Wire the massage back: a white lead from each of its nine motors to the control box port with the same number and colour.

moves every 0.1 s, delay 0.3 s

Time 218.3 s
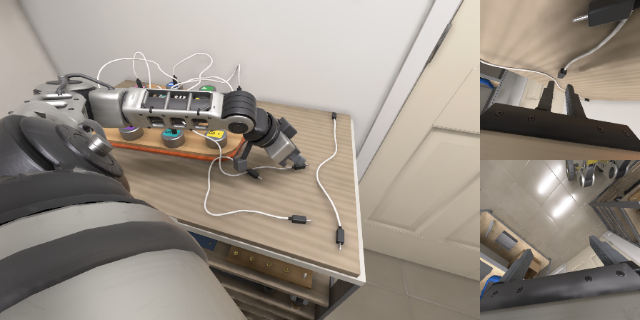C543 R619535206500600500435500576110e587497144 L534586348565574520474497597023e426541336 E549544

L459516487497521512500
L468520490497517509500
L478516494498512506500
L488509497499506503500
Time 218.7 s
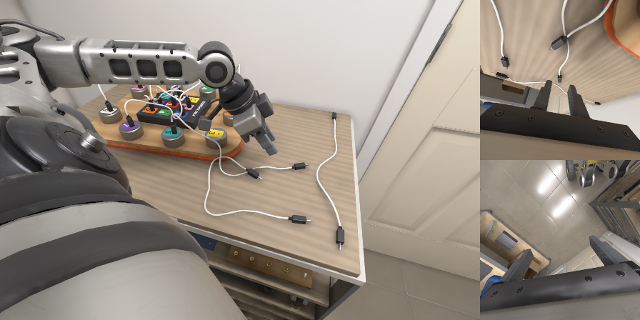C543 R619535206500600500435500576110e587497144 L515582345549587499509496600032e418523330 E549544

L496503499
hold
hold
hold
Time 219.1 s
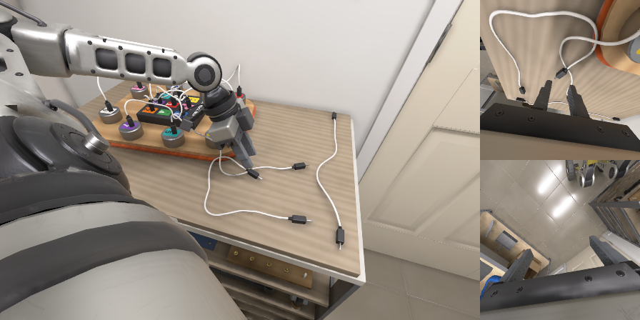C543 R619535206500600500435500576110e587497144 L507588343542590490523500597032e417521329 E549544

hold
Le499508500
hold
Le498511500
L499501500500501501500
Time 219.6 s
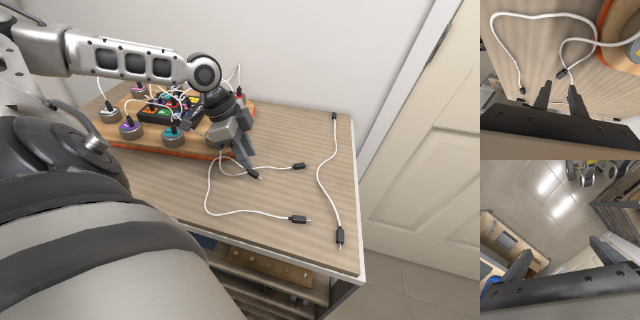C543 R619535206500600500435500576110e587497144 L507588343541590490523500597032e417522329 E549543

hold
Le499506500
hold
Re501501500 Le499507500
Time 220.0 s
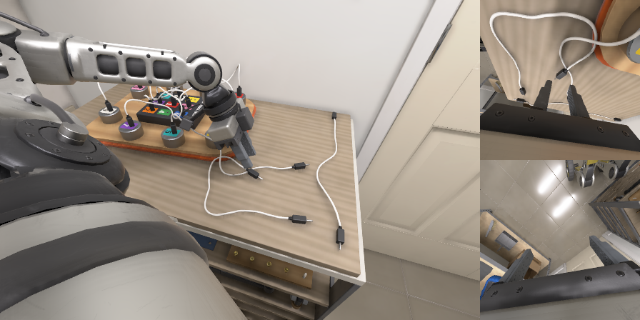C543 R619535206500600500435500576110e587497144 L507588343541591490524500597032e416525329 E549544

hold
hold
Re501500500 Le499505500
hold
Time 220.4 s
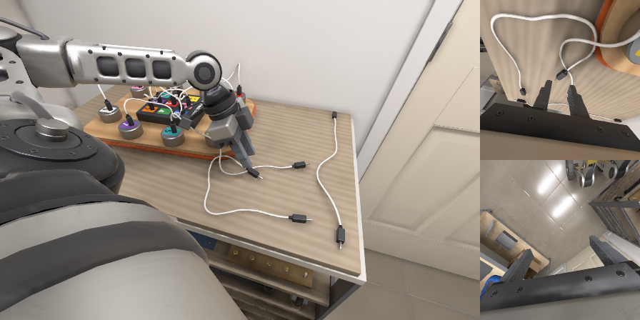C543 R619534206500600500435500576110e587497144 L507587343541591490524500597032e416527329 E549543

Le499506500
Re499498500
Re499497500 Le499505499
hold
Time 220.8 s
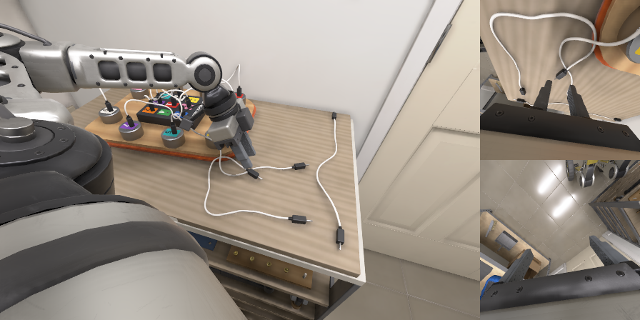C543 R619535206500600500435500576110e587497144 L507588343541591490524500597032e416529329 E549543

Re500500500 Le499508499
hold
Le500504499
hold
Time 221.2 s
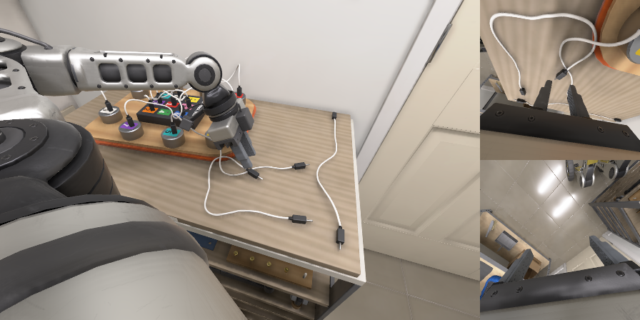C543 R619535206500600500435500576110e587497144 L507588343541591490524500597032e415531329 E549544

Re500499500 Le500507499
hold
Le500508498
hold
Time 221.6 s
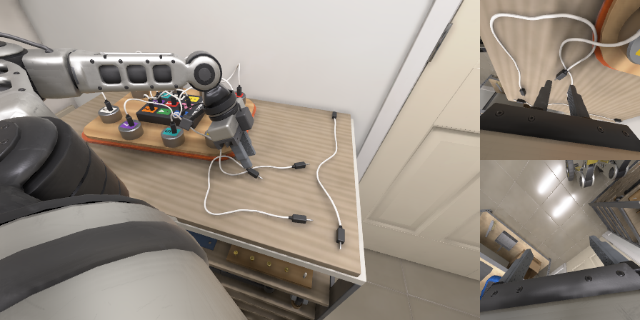C543 R619535206500600500435500576110e587496144 L507588343541591490524500597032e415533329 E549544

Le500505499
hold
hold
hold
